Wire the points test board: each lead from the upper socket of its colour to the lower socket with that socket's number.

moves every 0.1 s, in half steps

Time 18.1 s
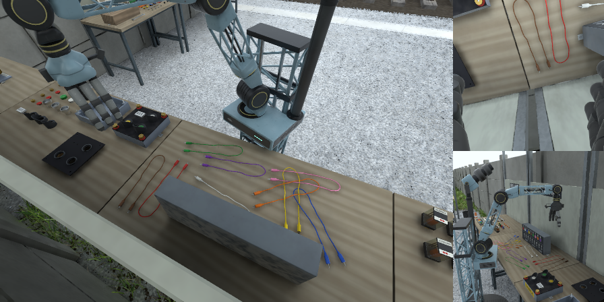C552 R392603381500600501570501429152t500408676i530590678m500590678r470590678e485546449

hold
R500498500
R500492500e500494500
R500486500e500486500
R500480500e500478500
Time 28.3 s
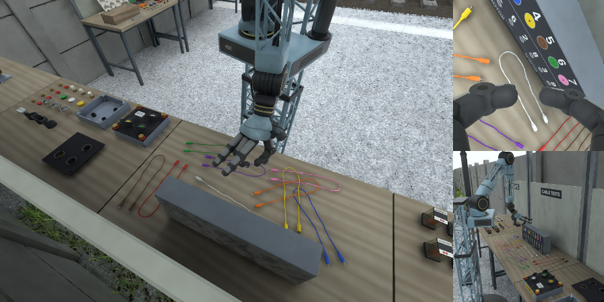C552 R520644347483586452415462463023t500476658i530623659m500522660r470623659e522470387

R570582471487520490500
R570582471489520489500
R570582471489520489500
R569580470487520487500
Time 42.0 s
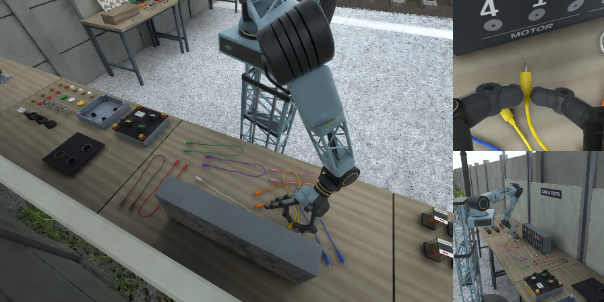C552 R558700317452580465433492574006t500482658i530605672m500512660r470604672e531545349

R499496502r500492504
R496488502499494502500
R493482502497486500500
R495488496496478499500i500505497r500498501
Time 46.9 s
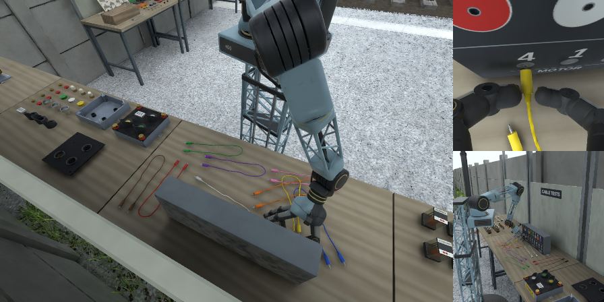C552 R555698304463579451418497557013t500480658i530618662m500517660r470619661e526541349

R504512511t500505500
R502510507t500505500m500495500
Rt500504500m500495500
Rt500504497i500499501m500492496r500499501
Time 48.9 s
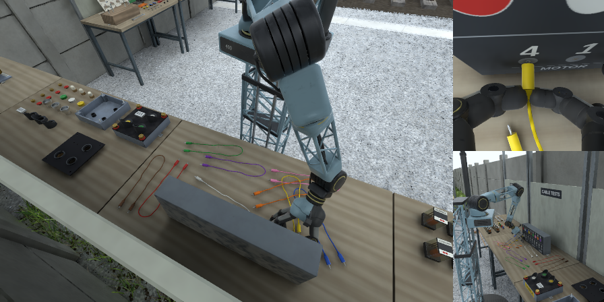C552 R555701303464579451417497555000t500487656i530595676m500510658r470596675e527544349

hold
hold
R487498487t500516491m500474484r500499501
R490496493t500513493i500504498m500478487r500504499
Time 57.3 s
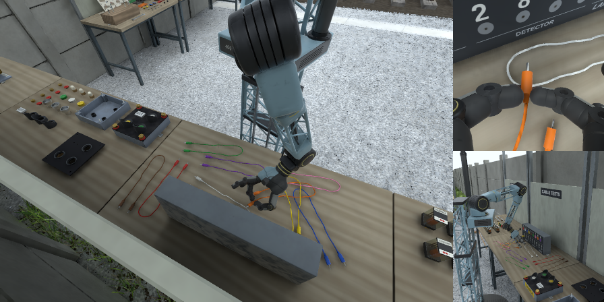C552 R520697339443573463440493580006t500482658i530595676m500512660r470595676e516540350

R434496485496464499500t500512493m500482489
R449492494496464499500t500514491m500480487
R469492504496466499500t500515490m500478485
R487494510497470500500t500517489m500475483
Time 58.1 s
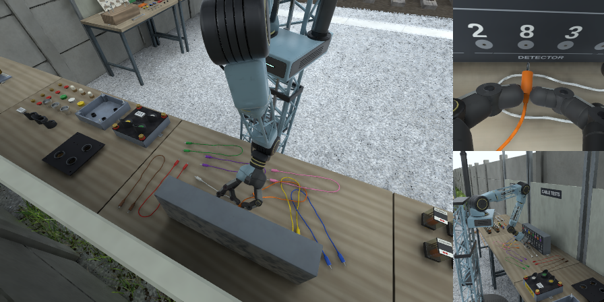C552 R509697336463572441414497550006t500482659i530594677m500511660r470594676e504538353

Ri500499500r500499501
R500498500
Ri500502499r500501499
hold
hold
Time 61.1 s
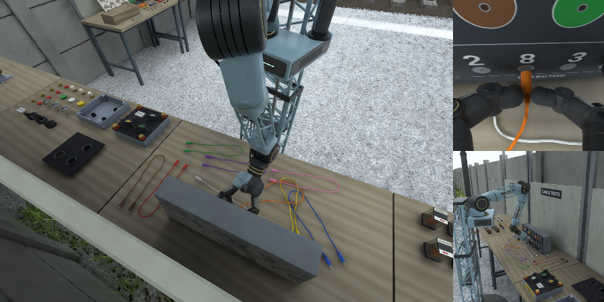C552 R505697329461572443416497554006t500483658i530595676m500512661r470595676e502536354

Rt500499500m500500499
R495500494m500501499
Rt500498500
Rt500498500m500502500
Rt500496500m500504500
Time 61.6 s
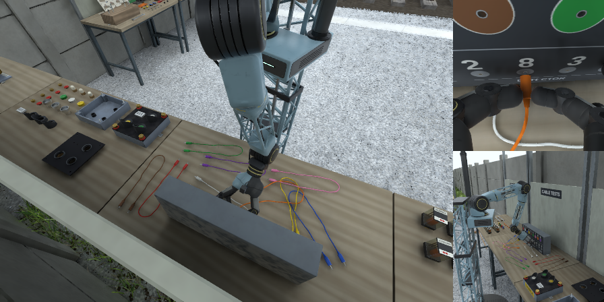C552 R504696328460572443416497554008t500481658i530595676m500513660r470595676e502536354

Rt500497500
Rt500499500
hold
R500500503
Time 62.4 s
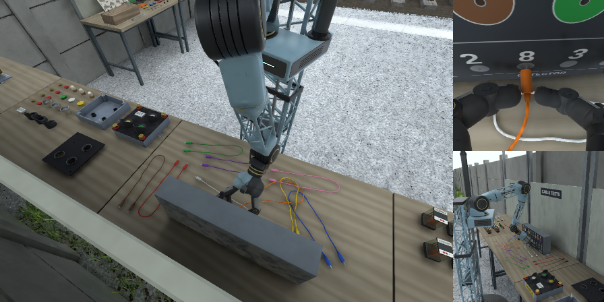C552 R505698329461574446417497556014t500480658i530601673m500517661r470600673e502536354

R503512510506502495500t500506500m500494500
R502510507
R502508504t500499500m500494500
Rt500502498m500495497
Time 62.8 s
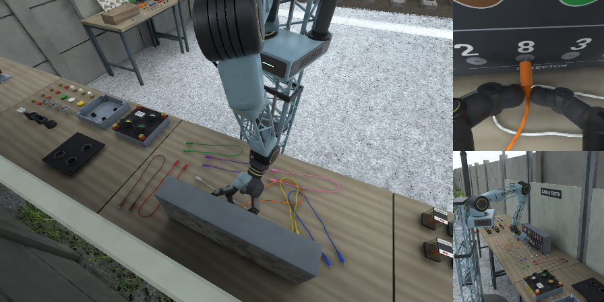C552 R506700330462576448417497556004t500483658i530624658m500511661r470624658e501537354

R500500500t500509495i500497502m500485491r500498502
Rt500516490i500493505m500477483r500494505
Rt500519489i500493506m500475482r500491508
R498498499500502500500t500516491i500492506m500479486r500491507
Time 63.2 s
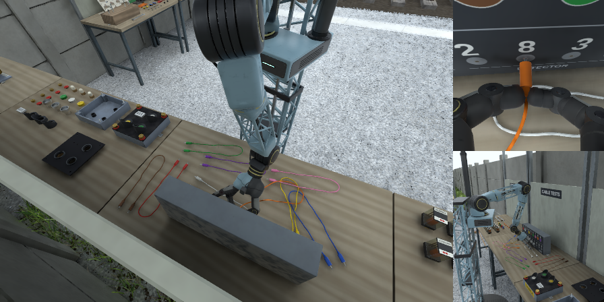C552 R506700330462576448417497556000t500485657i530618662m500508658r470618663e501537354

Rt500514492i500492506m500480487r500492506
R497498498t500516490i500492506m500477485r500492506
R496500495t500518489i500492505m500475483r500492505
R494502491i500492505r500493505
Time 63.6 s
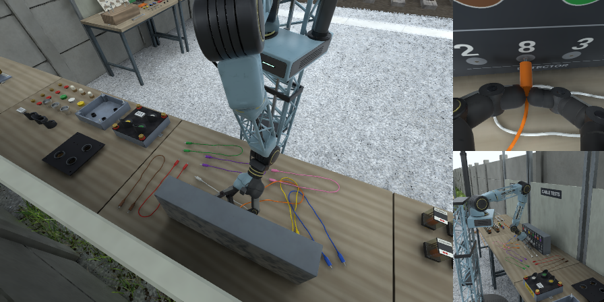C552 R506700330462576448417497556000t500486657i530608669m500508658r470608670e501537354

R491502488i500492505r500497502
R489502484i500492505r500496502
R487502480i500492504r500501499e503498500
R485502476i500495502
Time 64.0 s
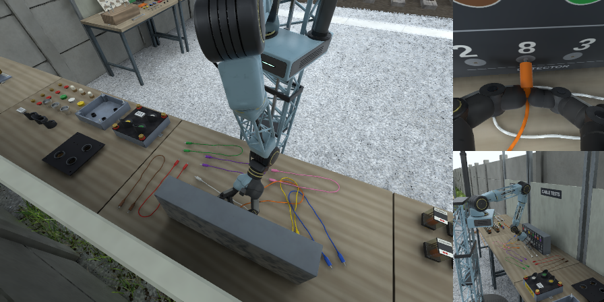C552 R505701329462576448417497556000t500486656i530599675m500508658r470602674e501537354

R485500473
R484500475t500516491i500497501
R484498475
hold
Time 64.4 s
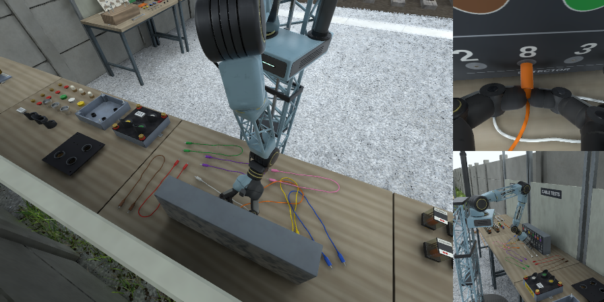C552 R505701328461576448417497556000t500487655i530596676m500508657r470603673e502537354

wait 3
R487500480
R487500477
R485502476
R486502479m500475485
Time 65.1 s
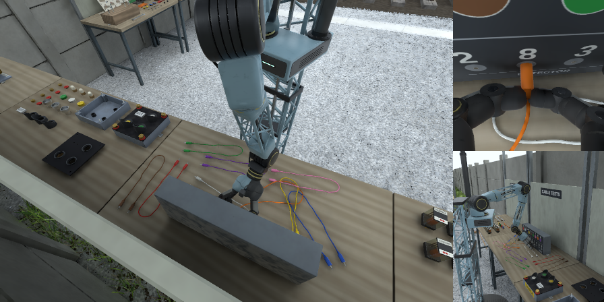C552 R505701328462576448417497556000t500487655i530595676m500509657r470603673e501537354

R491498486t500510495i500507497m500482490
R495496494t500501500i500517491m500497499r500513491
R498496496t500495503i500526484m500507503r500520485
R498496499t500494502i500522485m500509503r500518486
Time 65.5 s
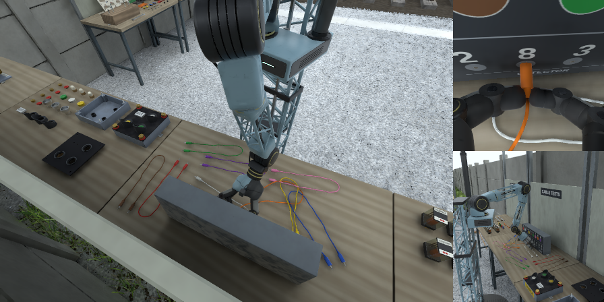C552 R505700328461576448417497556002t500485656i530610668m500510658r470610669e501537354

R499496502t500494502i500513490m500509503
R501498506t500495502i500506494r500509492
Rm500501500r500507494
Rt500500501r500507494
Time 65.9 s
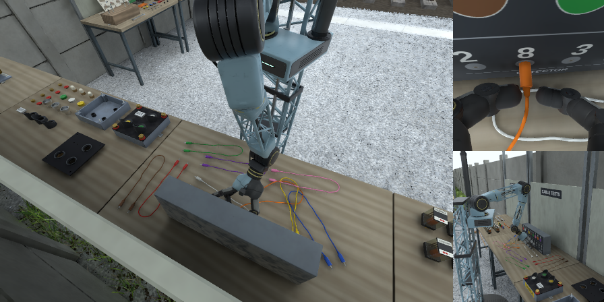C552 R505700329461576448418497557015t500480658i530623658m500519661r470620661e501536354

Rt500501500
Rr500504496
hold
hold
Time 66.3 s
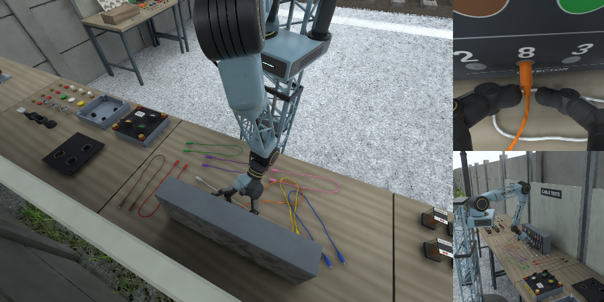C552 R505700329461576448418497557014t500481658i530624657m500518660r470622660e501536354

Rr500504496
R500498500
R500496500t500502500m500498500r500503497
R500494500t500505500m500495500r500503497
R500494500
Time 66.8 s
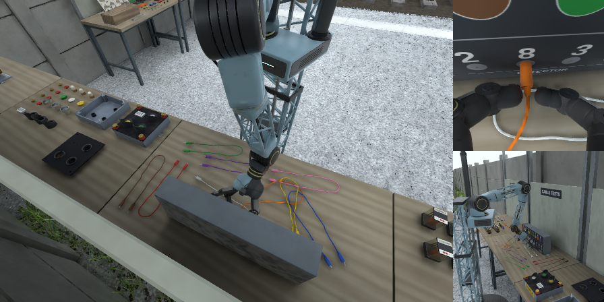C552 R505699329461576448418497557011t500482658i530624657m500516660r470621660e501536354

Rt500505500m500495500
Rt500499499m500495500
Rt500503498i500500501m500495498
Rt500510494i500497503m500485491r500501499
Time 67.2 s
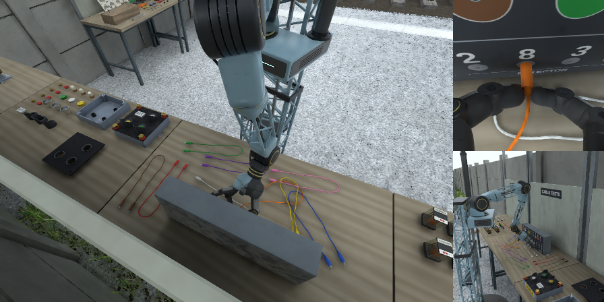C552 R505699329461576448418497557005t500483659i530625656m500512660r470621660e501535354

Rt500517489i500493506m500477483r500497503
Rt500519488i500493506m500473481r500493505
R498498499t500519487i500492506r500492506
Rt500519488i500492506m500474482r500492506
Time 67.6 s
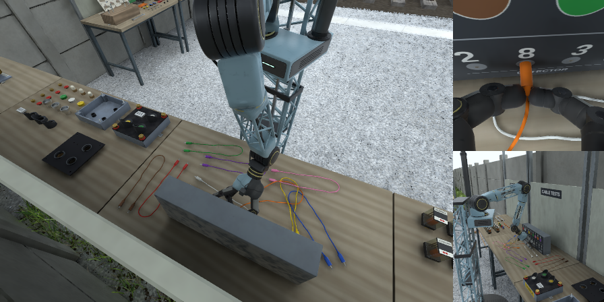C552 R505700329461576448418497556000t500486658i530618663m500509659r470614666e501536354

R496498495i500492506r500492505
R496500492i500492505r500493505
R494500488i500492505m500474482r500496503
R491500486t500518488i500492505r500495503
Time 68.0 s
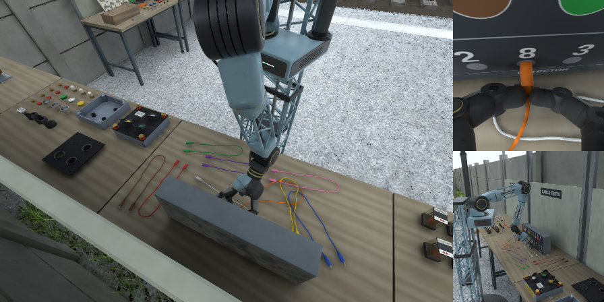C552 R505700329462576448417497556000t500487658i530608669m500509658r470607671e501536354

R489500481i500492505r500499500
R487502477i500492505m500474483r500501499
R485500473
R483500472
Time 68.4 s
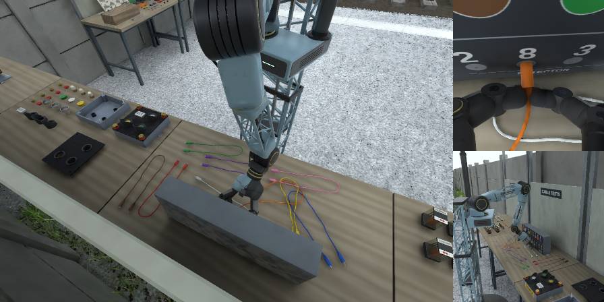C552 R505700329462576448417497556000t500488657i530599675m500510657r470602674e501536354

hold
R483498472
hold
hold
R490496480t500514492i500503498m500476487r500507496
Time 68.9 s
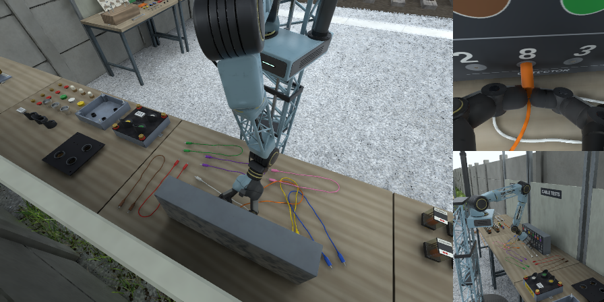C552 R505701328462576448417497556000t500488656i530598675m500510657r470603674e501537354

R493494487t500506496i500512492m500488494r500509494
R496494492t500497500i500520487m500502501r500516489
R498492496t500493501i500516490m500507502
R498492499t500493501i500515489m500508503
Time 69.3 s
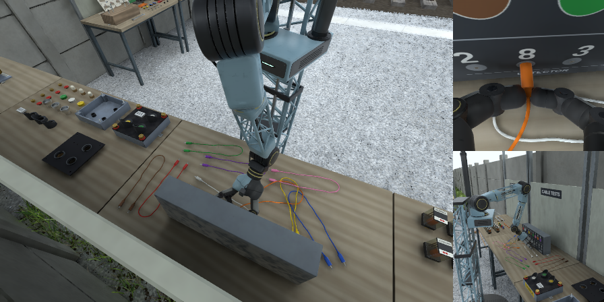C552 R505700328461576448417497556004t500485657i530615665m500512658r470613667e501536354

R500496503t500494501i500510492m500507502r500505496
Rt500496501m500503501r500505496
R502500504t500499500r500505496
Rt500501500m500499500
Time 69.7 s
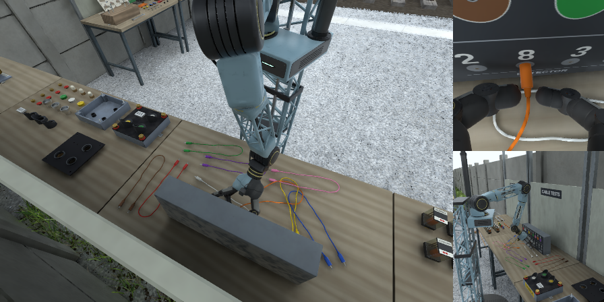C552 R505699329461576448418497557016t500479658i530624658m500518660r470619662e501536354

Rr500505495
R502496501r500504496
R513480513501506498500r500504496
R528466529503512500500r500503497e527468501
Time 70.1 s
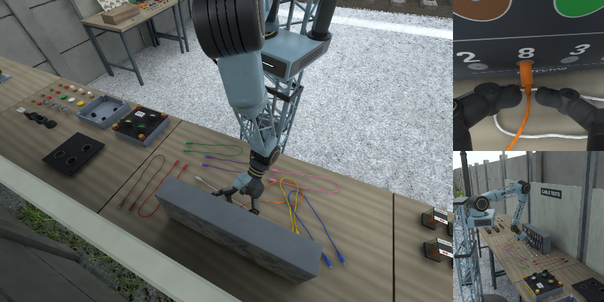C552 R506698330461576449419497558013t500481658i530624657m500517660r470620661e502534354

R550470543504520501500e549478495
R567486554504530501500t500498500m500502500e564498489
R575502560505534504500t500495500m500505500r500503497e568522484
R576512566504536505500r500503497e569538482
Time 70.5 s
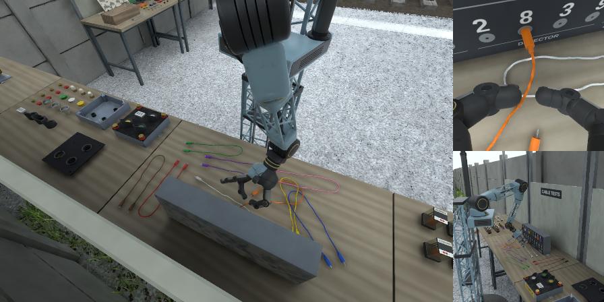C552 R518694341451577459431495572016t500479658i530624657m500519660r470619662e513533352

R573518569502536507500r500503497e573548483
R572518568502534507500r500503497e564550486
R565514563502530507500r500503497e556548490
R554514554500524507500
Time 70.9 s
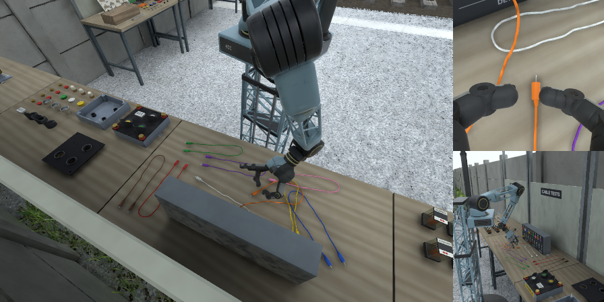C552 R533697355440575473451491587023t500476658i530624657m500522660r470616664e526542349

R536526538499514504500r500505496
R520532523r500506495
R507522510
R500508503r500505496
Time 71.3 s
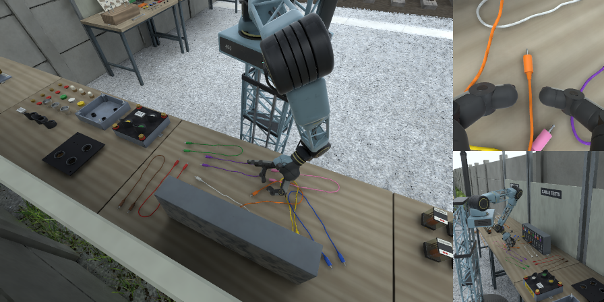C552 R538702361437574477457491590023t500476658i530624657m500522660r470618663e532550348

R500500500r500505496
Rr500505496
R497500500r500504496
R482506497500492500500
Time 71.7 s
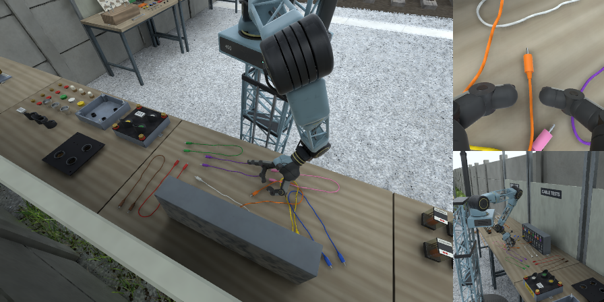C552 R538702361437574477456491590023t500476658i530624657m500522660r470623659e532550348

R469512491500484500500r500502498
R461518488500482500500
R464520488500484500500
R474520491
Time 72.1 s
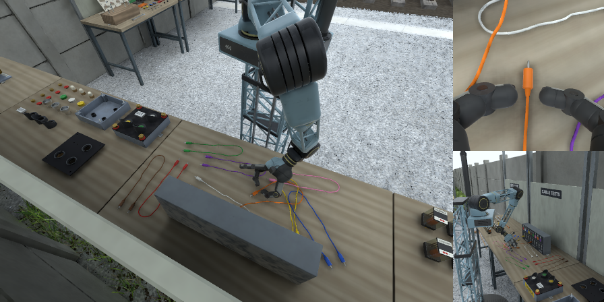C552 R531706358440574470446490584023t500476658i530624657m500522660r470625657e530552348

R485520493
R494518498
R498514499t500502500m500498500
R500510500t500505500m500495500
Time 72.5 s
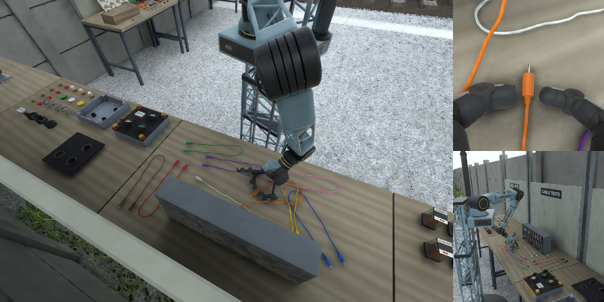C552 R529710357440574469446490583023t500476658i530624657m500522660r470625657e529555348

R500508500
Rt500504500m500495500
Rt500503500m500495500
Rm500495500
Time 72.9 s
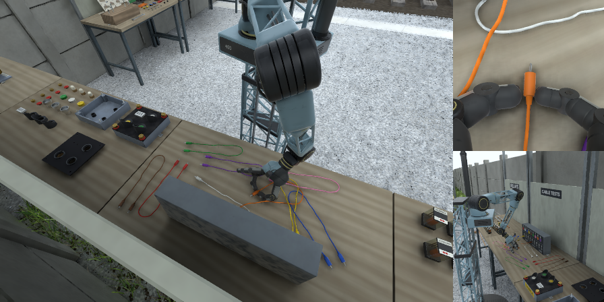C552 R529710357440574469446490583013t500480658i530624657m500516660r470626656e529556348

Rt500503500m500495500
Rt500503501m500495500
Rt500504501m500499500
Rt500502499m500495497r500498502
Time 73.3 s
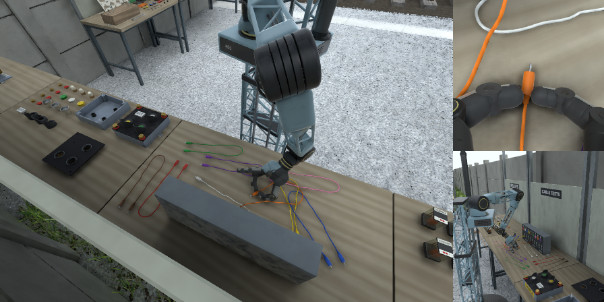C552 R529710357440574469445490583007t500482658i530624657m500513661r470626656e529556348

R499500502t500507495i500496503m500485491r500493506
R500494503t500505496i500494505m500487492
R502484504t500507496i500493506m500487493r500493506
R506474505i500492506m500487493r500492506
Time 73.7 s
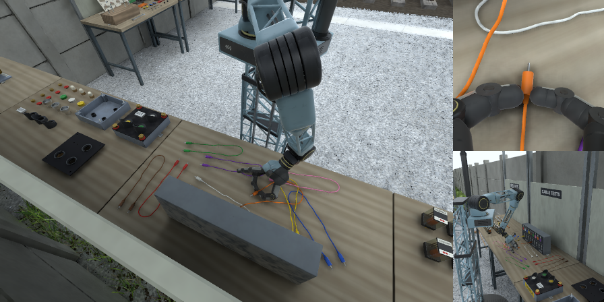C552 R529709358440574469446490583006t500482658i530619661m500512660r470620661e529554348

R509468504t500509495i500492506m500486492r500492506
R511460506i500493505m500485492r500492506
R510456507t500508496i500492505m500487493r500492505
R505468504i500492505r500492505
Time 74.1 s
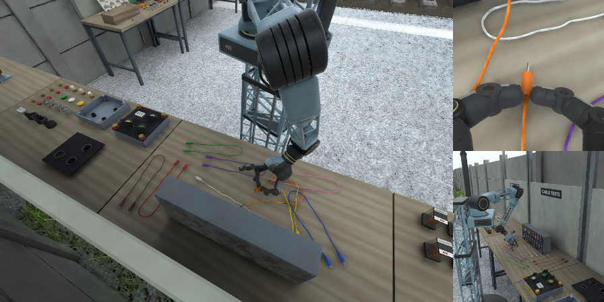C552 R531701359440574469445491583006t500482658i530611668m500512661r470611667e529547349

Ri500492505r500492505
Rt500508495i500492505r500492505
Ri500492504r500492505
R496496502502498501500
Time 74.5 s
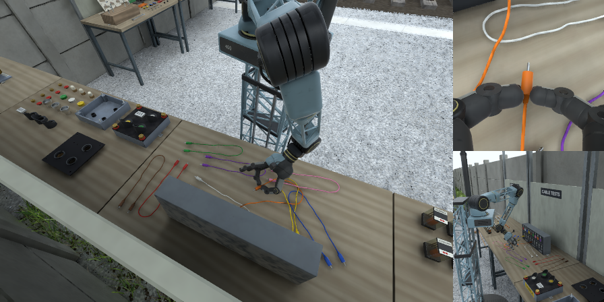C552 R531699359440574469446491583006t500482658i530601674m500512661r470602673e529546349

R483482502506494502500r500495502
R465464503511488506500i500496502r500498501
R438454505517482511500
R418454505520478513500t500509495i500497501m500486492r500497501
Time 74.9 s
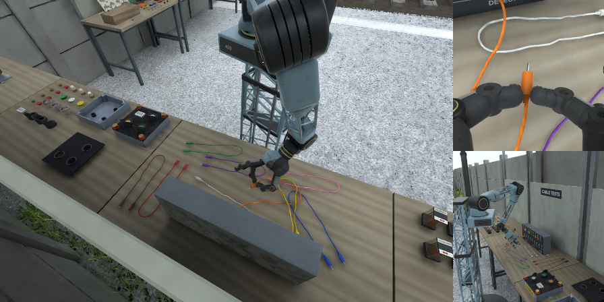C552 R524693360439573470439482577006t500482658i530596676m500512661r470598675e526538350

R407456499521476516500t500511494m500484490r500498501
R404458497521476519500t500512493m500481488
R405460493520476520500t500514491m500479486r500499500
R407462489516476522500t500515490m500476484
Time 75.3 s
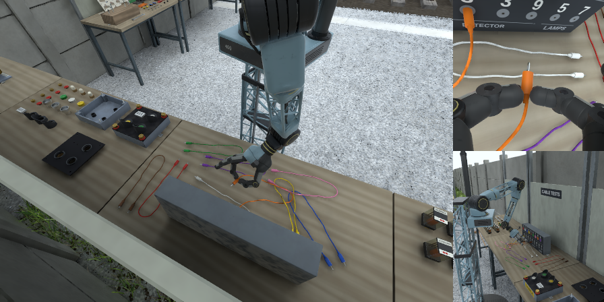C552 R504684359436570469430463561006t500482658i530594676m500512661r470596676e520527353

R409462488515476524500t500516490m500475483
R414462487515476524500t500517489i500501500m500474482
R423464482511478521500
R435470480507482520500e508490503
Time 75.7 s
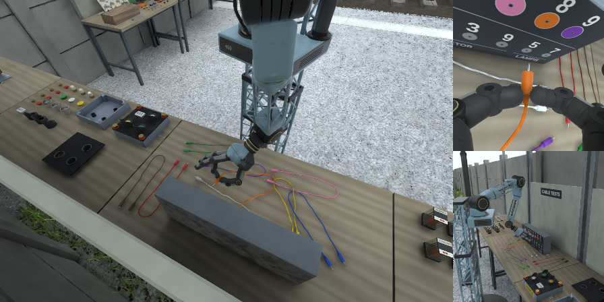C552 R486676355431563464428446543006t500482658i530595676m500512661r470594676e518521355

R448480475507484518500e510498500
R463490472505488514500e507502498
R480496480501494508500e502504497
Rt500516490i500499500m500476484e504504498
